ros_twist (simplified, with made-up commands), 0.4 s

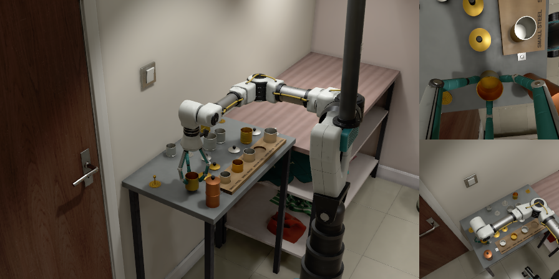R 530 101 60, 1 0 -100, -76 65 0, 48, tips 0 -29 198, 27 17 199, -27 16 199. Base. Camera -366 1523 1223, 43 -75 -51, -87 -50 0

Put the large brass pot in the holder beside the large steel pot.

twist: {linear: {x: -0.055, y: -0.205, z: 0.082}, angular: {x: 0.00, y: 0.09, z: -0.07}}
gripper: {position: 0.033}
thumb: {thumb_x: 0.000, thumb_y: -0.003, thumb_z: 0.000}
index: {index_x: 0.003, index_y: -0.001, index_z: 0.000}
middle: {middle_x: -0.002, middle_y: 0.000, middle_z: 0.000}
cmd_vel: {linear: {x: 0.000, y: 0.000}, angular: {z: 0.000}}
